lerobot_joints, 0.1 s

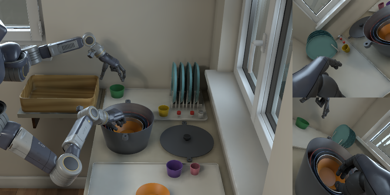R joints 10 58 -82 87 22 -46 41, 520 153 127, 27 24 -93, 66 66 36, 11, tips 15 34 124, 24 60 125, 7 60 125, -10 40 65, -22 39 59. L joints 82 77 -74 76 86 -67 -21, 503 501 191, -1 0 -100, -99 17 1, 96, tips 15 10 124, 24 -104 125, 6 -104 125, -10 -40 66, -22 -39 59. Torso joints 586. Base. Camera 503 -1396 1206, 8 85 -51, 100 -9 1
{"right_j1.pos": 10.0, "right_j2.pos": 58.1, "right_j3.pos": -82.2, "right_j4.pos": 86.5, "right_j5.pos": 22.4, "right_j6.pos": -45.9, "right_j7.pos": 41.2, "right_grip.pos": 11, "right_thumb_x.pos": 14.6, "right_thumb_y.pos": 34.1, "right_thumb_z.pos": 124.1, "right_index_x.pos": 23.6, "right_index_y.pos": 59.9, "right_index_z.pos": 124.9, "right_middle_x.pos": 6.7, "right_middle_y.pos": 59.5, "right_middle_z.pos": 125.2, "right_ring_x.pos": -9.9, "right_ring_y.pos": 40.3, "right_ring_z.pos": 64.6, "right_little_x.pos": -21.5, "right_little_y.pos": 38.8, "right_little_z.pos": 59.5, "left_j1.pos": 82.2, "left_j2.pos": 77.1, "left_j3.pos": -74.1, "left_j4.pos": 75.6, "left_j5.pos": 86.1, "left_j6.pos": -67.1, "left_j7.pos": -21.3, "left_grip.pos": 100, "left_thumb_x.pos": 14.9, "left_thumb_y.pos": 10.4, "left_thumb_z.pos": 123.6, "left_index_x.pos": 23.7, "left_index_y.pos": -103.9, "left_index_z.pos": 125.0, "left_middle_x.pos": 6.1, "left_middle_y.pos": -104.2, "left_middle_z.pos": 125.5, "left_ring_x.pos": -9.9, "left_ring_y.pos": -39.9, "left_ring_z.pos": 65.8, "left_little_x.pos": -21.7, "left_little_y.pos": -39.1, "left_little_z.pos": 59.5, "t1.pos": 585.9, "forward.pos": 0.0, "left.pos": 0.0, "turn_left.pos": 0.0}

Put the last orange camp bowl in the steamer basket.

{"right_j1.pos": 9.0, "right_j2.pos": 62.2, "right_j3.pos": -81.1, "right_j4.pos": 87.4, "right_j5.pos": 26.1, "right_j6.pos": -48.3, "right_j7.pos": 41.5, "right_grip.pos": 11, "right_thumb_x.pos": 14.6, "right_thumb_y.pos": 34.2, "right_thumb_z.pos": 124.1, "right_index_x.pos": 23.6, "right_index_y.pos": 59.9, "right_index_z.pos": 124.9, "right_middle_x.pos": 6.7, "right_middle_y.pos": 60.1, "right_middle_z.pos": 125.3, "right_ring_x.pos": -9.9, "right_ring_y.pos": 40.4, "right_ring_z.pos": 66.0, "right_little_x.pos": -21.4, "right_little_y.pos": 39.1, "right_little_z.pos": 59.6, "left_j1.pos": 82.1, "left_j2.pos": 77.3, "left_j3.pos": -74.0, "left_j4.pos": 75.6, "left_j5.pos": 86.3, "left_j6.pos": -67.2, "left_j7.pos": -21.2, "left_grip.pos": 100, "left_thumb_x.pos": 14.9, "left_thumb_y.pos": 10.5, "left_thumb_z.pos": 123.8, "left_index_x.pos": 23.6, "left_index_y.pos": -103.8, "left_index_z.pos": 125.0, "left_middle_x.pos": 6.1, "left_middle_y.pos": -104.4, "left_middle_z.pos": 125.5, "left_ring_x.pos": -9.9, "left_ring_y.pos": -39.9, "left_ring_z.pos": 65.9, "left_little_x.pos": -21.5, "left_little_y.pos": -39.5, "left_little_z.pos": 58.7, "t1.pos": 584.2, "forward.pos": 0.0, "left.pos": 0.0, "turn_left.pos": 0.0}
